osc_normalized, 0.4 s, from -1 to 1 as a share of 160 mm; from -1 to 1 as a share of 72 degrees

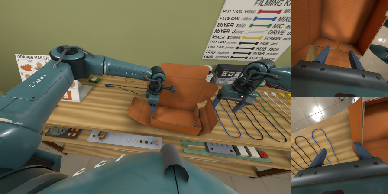R 486 -292 138, 0 1 -100, 1 100 1, 86. L 467 49 83, 1 1 -100, -100 0 -1, 61. Base. Head 12 44. Camera 108 17 509, 70 15 -70, 21 -98 0

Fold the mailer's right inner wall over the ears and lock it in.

[0.006, 0.330, -0.097, 0.248, 0.001, 0.001, -0.57, 0.000, 0.000, 0.000, 0.000, 0.000, 0.000, -0.12, 0.000, 0.000, 0.000, 0.000, 0.000]
